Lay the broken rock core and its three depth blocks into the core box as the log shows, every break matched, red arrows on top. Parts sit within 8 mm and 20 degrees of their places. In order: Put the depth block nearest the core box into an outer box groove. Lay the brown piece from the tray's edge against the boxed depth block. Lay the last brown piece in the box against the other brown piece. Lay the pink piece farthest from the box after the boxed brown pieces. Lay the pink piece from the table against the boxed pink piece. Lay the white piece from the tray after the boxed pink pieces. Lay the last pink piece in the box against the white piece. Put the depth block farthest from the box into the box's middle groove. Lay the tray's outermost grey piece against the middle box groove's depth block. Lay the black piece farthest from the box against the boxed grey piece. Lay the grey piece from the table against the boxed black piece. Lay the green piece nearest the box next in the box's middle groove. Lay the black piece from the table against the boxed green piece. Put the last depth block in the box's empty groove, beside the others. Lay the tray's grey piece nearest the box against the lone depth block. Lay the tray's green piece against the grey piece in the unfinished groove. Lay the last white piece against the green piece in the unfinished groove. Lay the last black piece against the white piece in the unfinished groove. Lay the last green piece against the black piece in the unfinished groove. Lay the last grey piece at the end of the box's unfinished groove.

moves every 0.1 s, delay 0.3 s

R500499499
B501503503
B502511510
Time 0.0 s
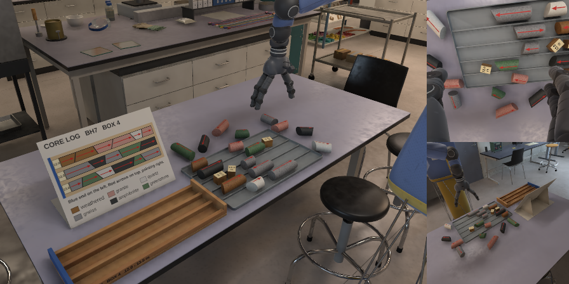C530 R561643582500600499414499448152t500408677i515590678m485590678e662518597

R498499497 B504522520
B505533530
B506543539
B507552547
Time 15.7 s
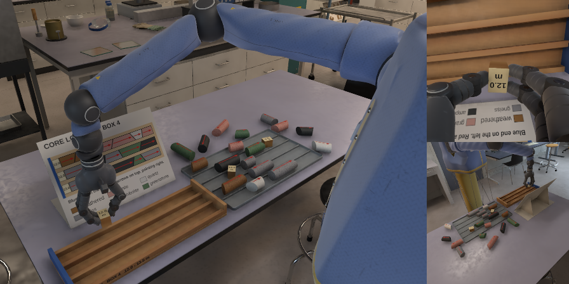C530 R416683456501600499415500447024t500477676i515523677m485523678e500553517

R479510481
R488510489500498501500
R496507495
hold
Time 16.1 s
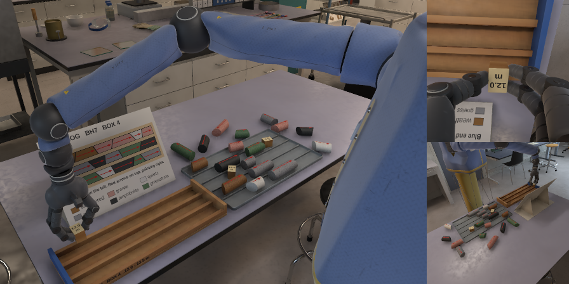C530 R402686444501600499423500436024t500477676i515523677m485523678e488555497

R501499499
hold
hold
R500499499
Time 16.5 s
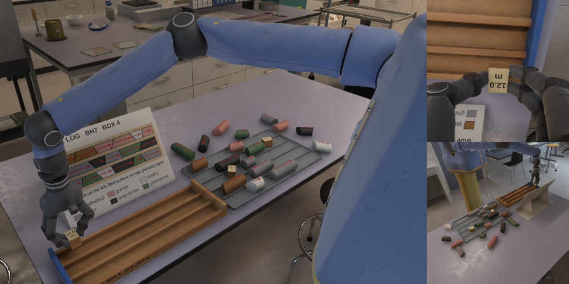C530 R400688442500600499424500435024t500477676i515523677m485523678e486558493

R501502499500500501500
R503507499501500502500
R503510500
R502510500
R501508499500500501500
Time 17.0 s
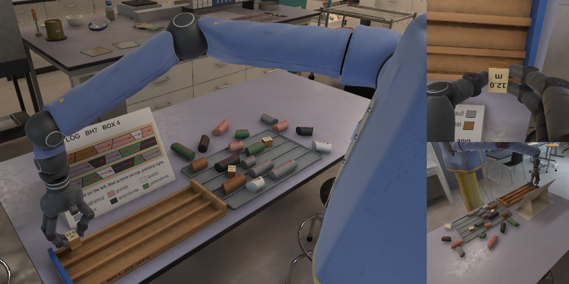C530 R400689442499600499424499435024t500477676i515523677m485523678e487558493

R501507499
R501506499
R500505499
R500503499
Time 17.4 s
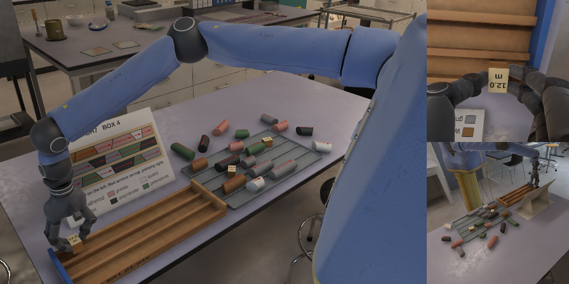C530 R400694442498600500424498435024t500477676i515523677m485523678e487561494

R501502499
R501501499
hold
hold
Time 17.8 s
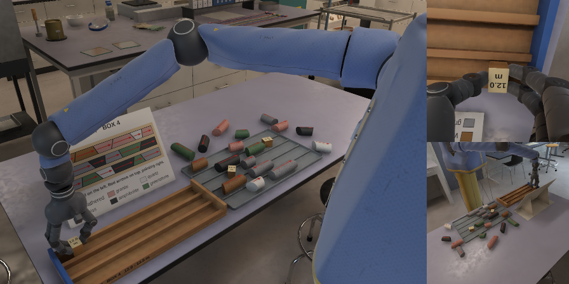C530 R400696442498600500424498435024t500477676i515523677m485523678e487563494

hold
R501501499
R501504499
R500506499
R500506499
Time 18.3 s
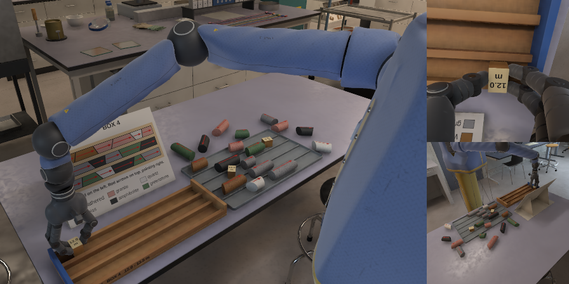C530 R400697442498600500424498435024t500477676i515523677m485523678e487563494

R501505499e497505495
R501504499t500527488m500476490e497504495
hold
hold
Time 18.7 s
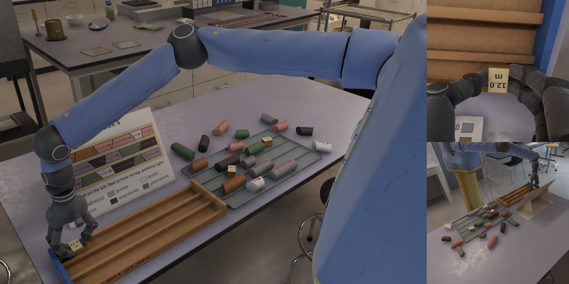C530 R400700442498600500424498435024t500477676i515523677m485523678e487565493

R500499499
hold
hold
hold
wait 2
